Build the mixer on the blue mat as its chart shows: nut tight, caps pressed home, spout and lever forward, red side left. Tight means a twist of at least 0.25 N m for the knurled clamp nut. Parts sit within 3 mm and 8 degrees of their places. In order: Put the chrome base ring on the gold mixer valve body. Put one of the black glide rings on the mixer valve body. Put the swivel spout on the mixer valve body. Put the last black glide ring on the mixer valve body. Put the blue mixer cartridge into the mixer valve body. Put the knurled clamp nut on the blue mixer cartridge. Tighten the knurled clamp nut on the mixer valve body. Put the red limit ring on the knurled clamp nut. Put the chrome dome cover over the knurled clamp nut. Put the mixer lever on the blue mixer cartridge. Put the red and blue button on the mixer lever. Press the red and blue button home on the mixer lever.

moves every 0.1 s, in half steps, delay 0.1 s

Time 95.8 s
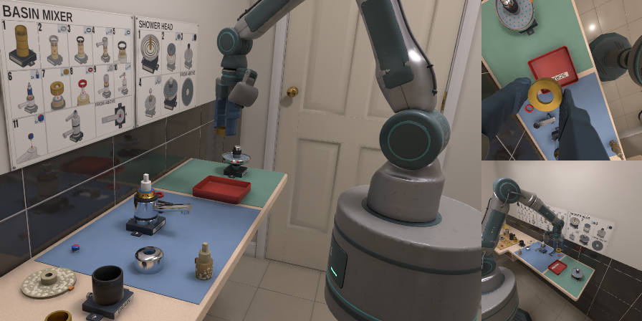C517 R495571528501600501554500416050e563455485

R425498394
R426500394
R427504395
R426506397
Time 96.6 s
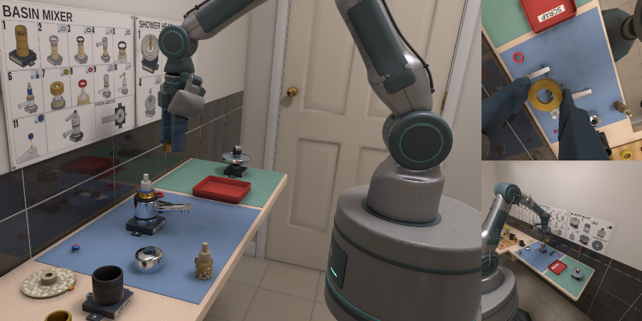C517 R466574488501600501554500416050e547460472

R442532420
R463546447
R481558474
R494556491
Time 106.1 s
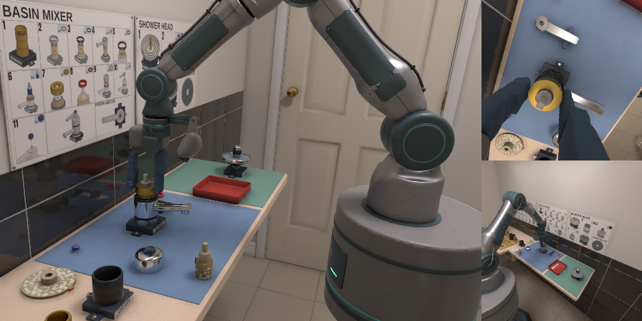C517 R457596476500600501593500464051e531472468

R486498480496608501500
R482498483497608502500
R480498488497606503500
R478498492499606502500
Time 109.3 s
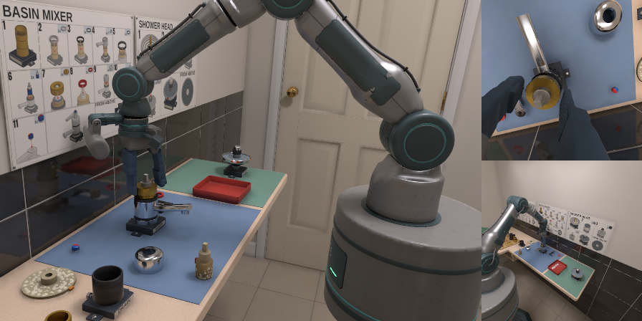C517 R446596473500600501438500421060e526477466

R527496490500392500500
R528496496500392500500
R528498500502394500500
R528498507502394500500
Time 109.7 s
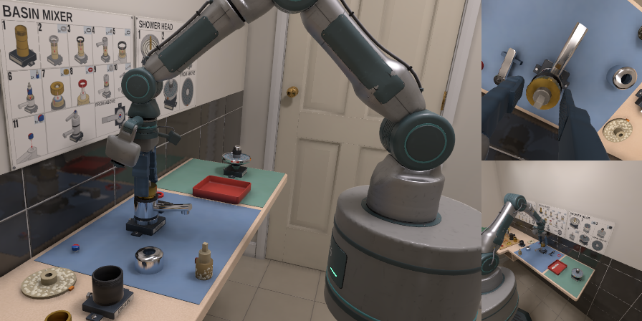C517 R452596471499600500514500401060e529474466

R526498511500392498500
R523498517501392498500
R520498520501392498500
R516496524501392499500
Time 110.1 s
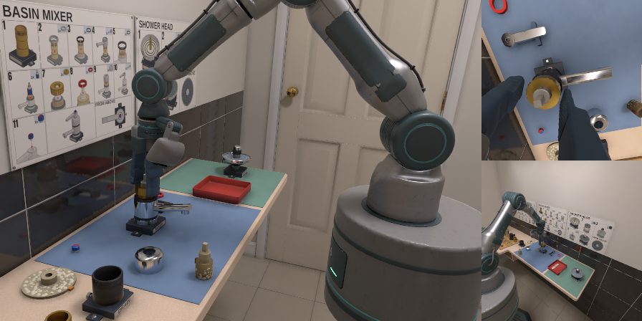C517 R457596474500600500581500441060e531472467

R512498525502394499500
R507498527500394500500
R500498528500392500500
R494498526502392500500
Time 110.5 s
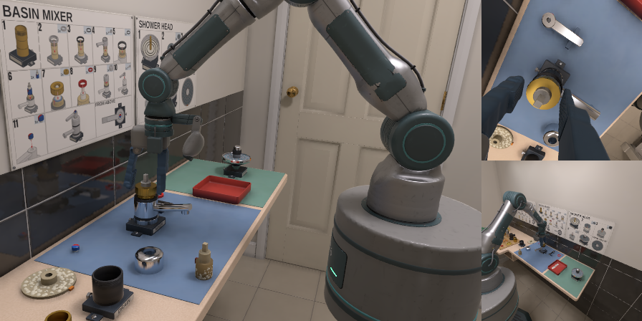C517 R458596479500600499599500516060e532472470

R490498522502392501500
R486496518502400501496
R484496510502414501500
R487498503501438502486
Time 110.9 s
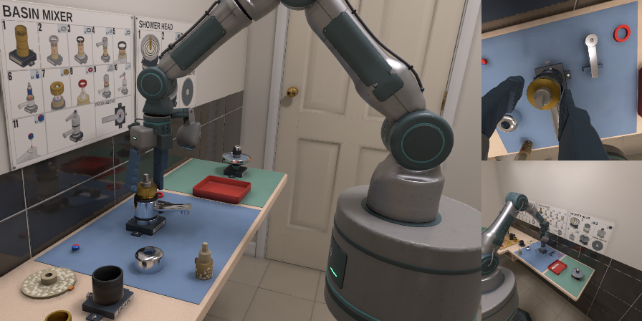C517 R456596484500600500560500580056e530474472

R493498500501470502500
hold
hold
R505498497500514500493
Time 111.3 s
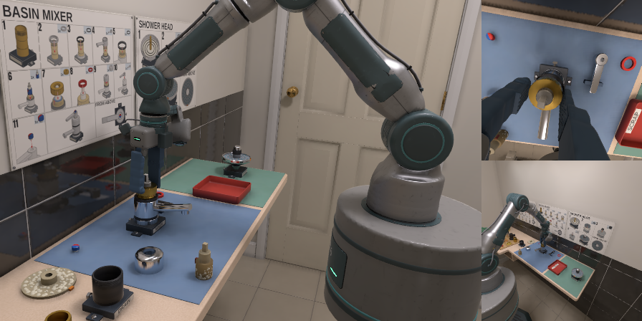C517 R454596484500600500543500591051e530474472

R510498493500540500504
R514498488500570500500
R515498483499592498500
R514500480497602500500
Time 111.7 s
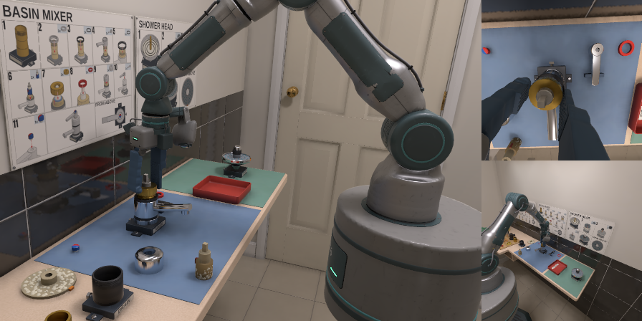C517 R455596483499600501566500575051e531473471

R510500477497606500500
R506500476496608500500
R501498473496608499500
R496498476496606500500
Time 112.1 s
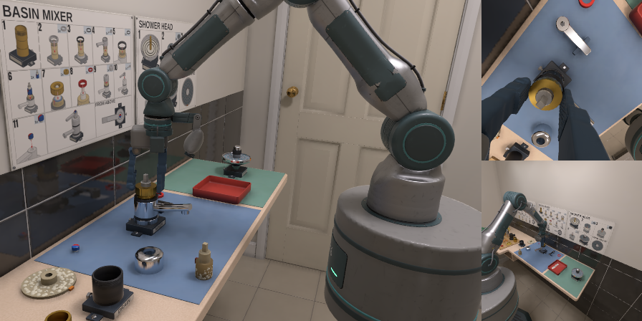C517 R458596479500600501600500507051e532472469

R491500477496606501500
R487500479496608501500
R483500482497608502500
R480500486497606503500
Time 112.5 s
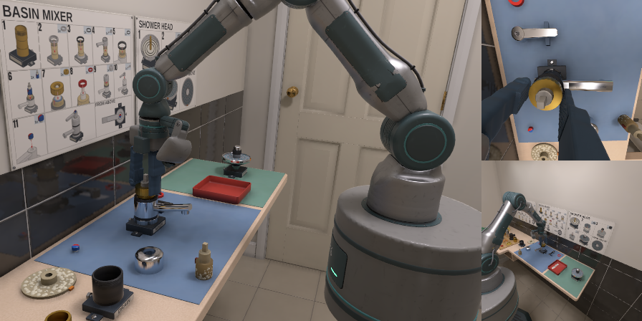C517 R456596474501600501574500433051e530473467

R477500490499606502500
R476500495497608501500
R475498500497608503500
R478500505498606504500
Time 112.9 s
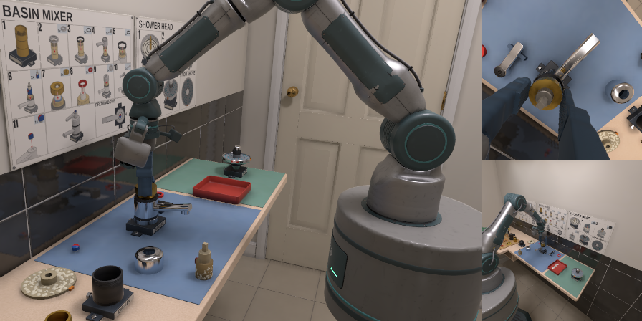C517 R451596472501600500494500400051e527476466

R479500509498606502500
R482500515499608503500
R485500518499608503500
R491500520500600503500
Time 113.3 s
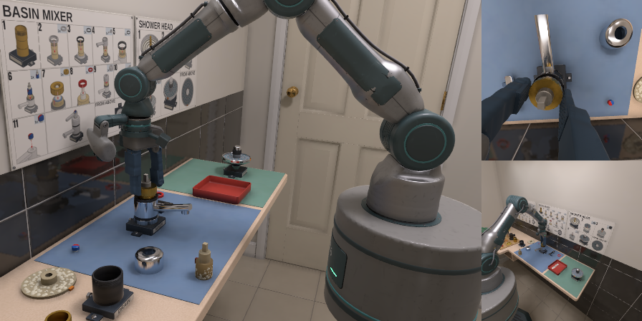C517 R447596474501600500431501427050e525478467

R495500518499586502500
R498500514499562502500
R500500506501530502500
hold
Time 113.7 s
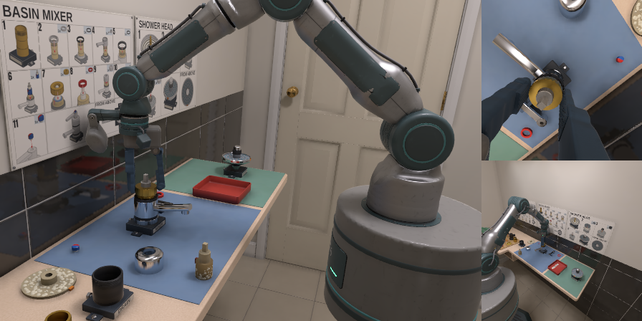C517 R445596478501600499402500482050e524479469

R502500500
hold
R502498500500500500500
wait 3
R502498500500500500510
hold
hold
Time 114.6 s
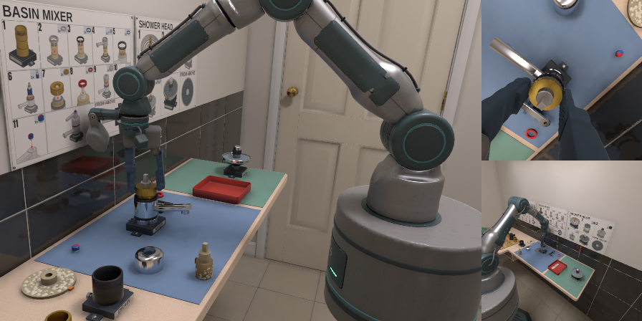C517 R445596478500600500401500486050e524479469

hold
hold
hold
R503496496500490502500
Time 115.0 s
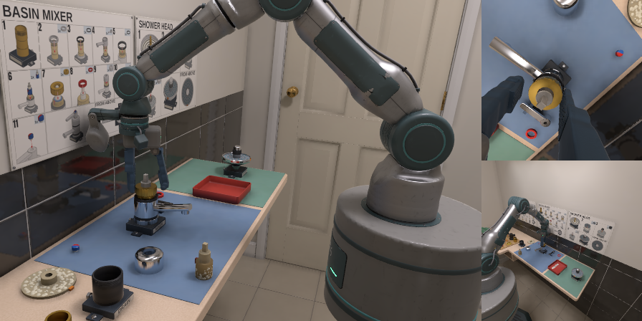C517 R445596478500600500401500486060e524479469

R499498490500464502500
R501500482500436500500
R506500477502412501500
R514498478502398501500
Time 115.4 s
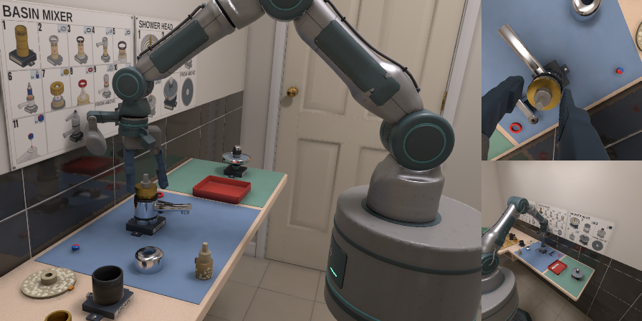C517 R445597475500600500416500446060e524479467

R522496481500394500500
R525498486500394500500
R526496489500392500500
R528496494502392499500
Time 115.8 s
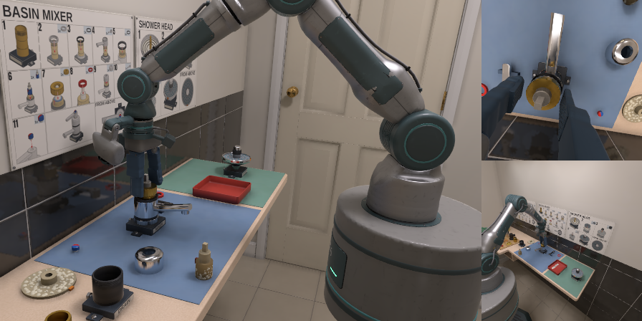C517 R449596471499600500480500402060e527476466

R529498500502392500500
R528498504502392500500
R527498510500394498500
R524498515501394498500
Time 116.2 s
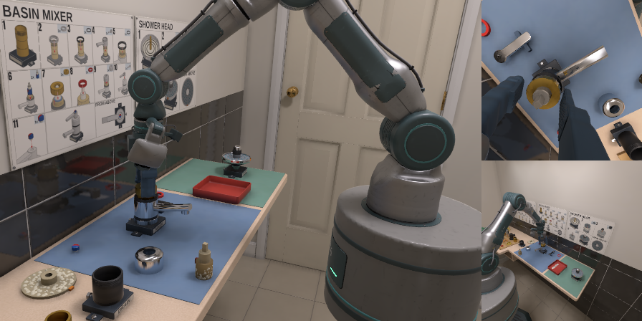C517 R454597472499600500548500412060e530473466

R520498521500392500500
R517498523501392501500
R512498526502392499500
R508498527502392499500
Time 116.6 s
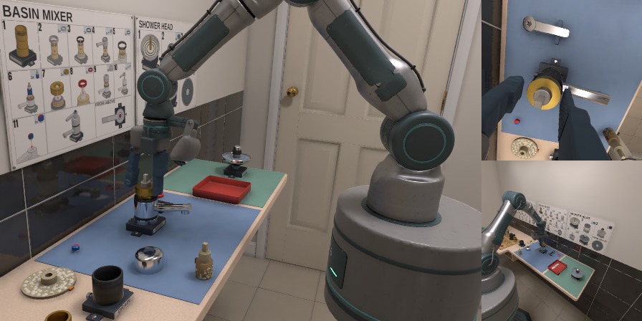C517 R458597477500600500599500483060e532471468

R501498528502394500500
R497496526502394500500
R491498522502392500500
R486498520502396501496
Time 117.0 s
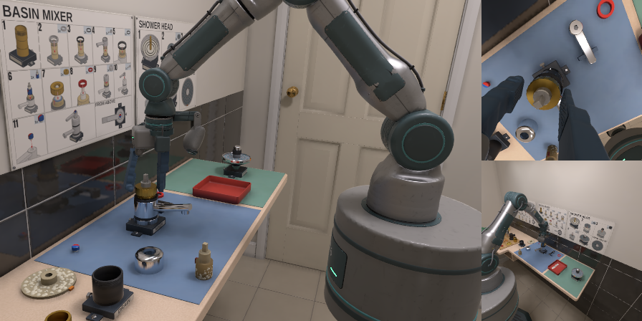C517 R457597482500600500581500559060e531472471

R483498513502410501500
R486496505501432501486
R493496500502464499500
hold
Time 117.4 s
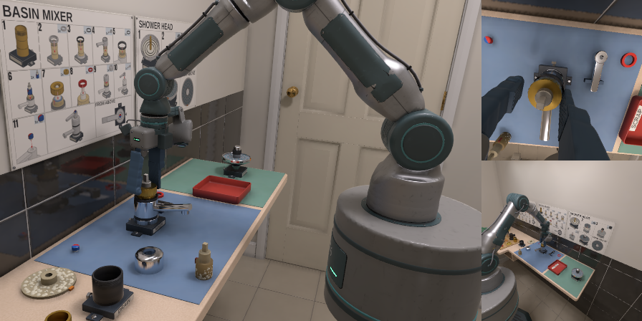C517 R454597484500600500543500590060e529474472

hold
hold
hold
R504498498501510502494
R508498494499536503500
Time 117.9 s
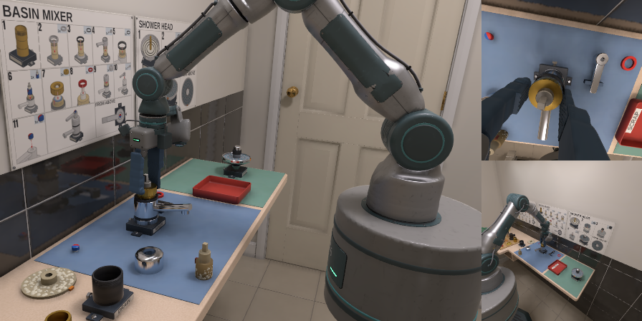C517 R454597484501600500543500590050e529474472

R513498491498564501500
R515498486497586499500
R515498480497600500500
R511498478497606500500
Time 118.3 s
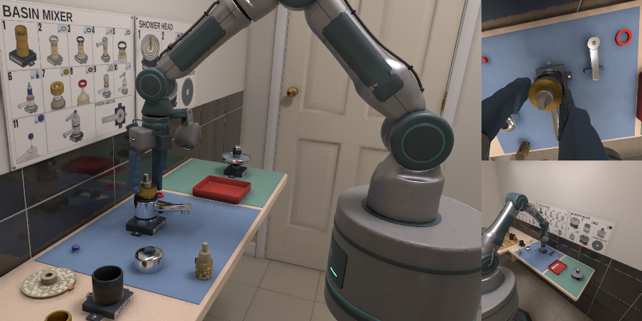C517 R456597482500600501582500557050e531473470

R507498476497608501500
R502498475497608501500
R497498475498608502500
R492498477496606502500
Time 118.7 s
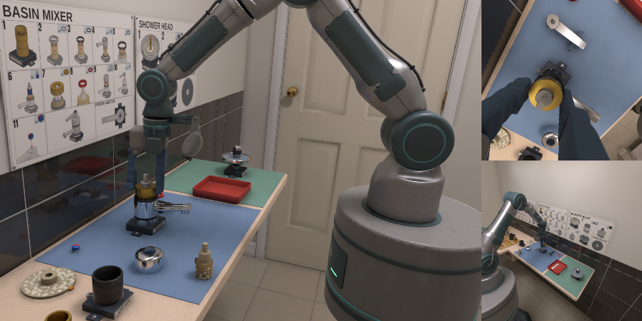C517 R457597478500600501600500491050e531472469

R487498479497606503500
R483498482496606502500
R480498485497608503500
R478498489497608503500
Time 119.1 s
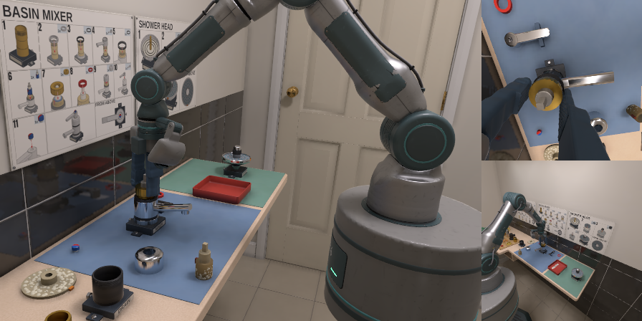C517 R455597473501600501555500416050e529474466

R478498495497606501500
R477498500498606501500
R478498504498608504500
R479498508498608504500
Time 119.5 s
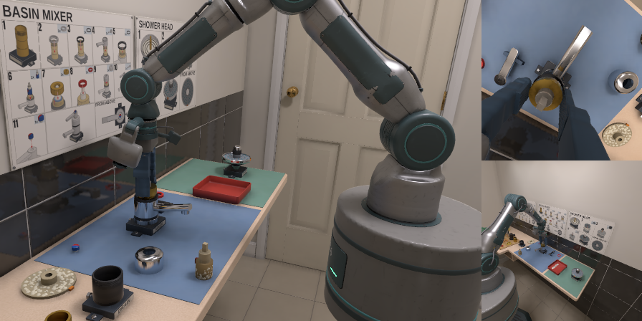C517 R450597472501600501488501401050e527476466

R481498513499606503500
R484498516499606503500
R487498519500602503500
R493498519500590503500
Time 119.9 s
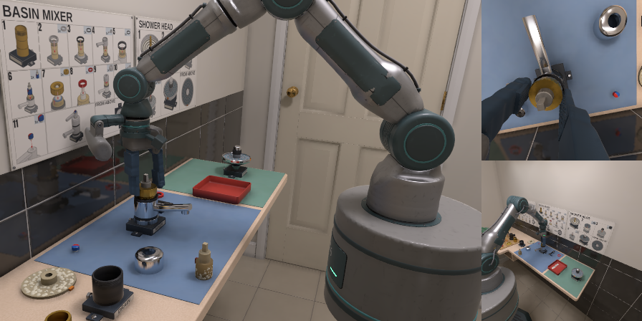C517 R446597475501600500421501439050e524479467

R497498514501568503500
R499498508501536503500
hold
hold
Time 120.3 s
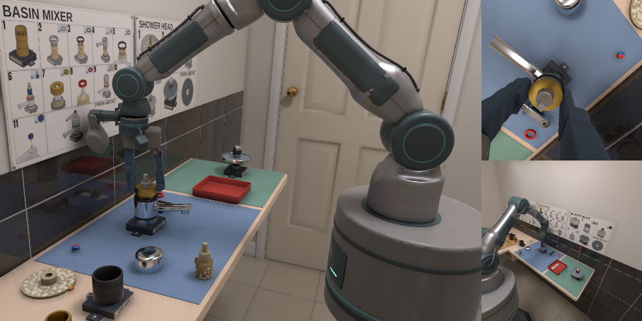C517 R445597478501600500401501486050e524480469

R502498500500498502510
hold
hold
R502498500
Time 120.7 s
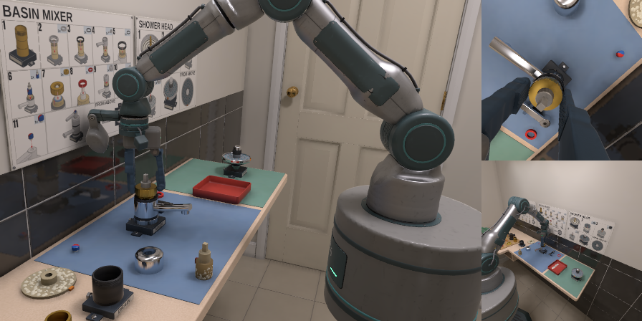C517 R445597478501600500401501485060e524480469

hold
R501496494500480502500
R498496486500450502500
R503498478502422500500
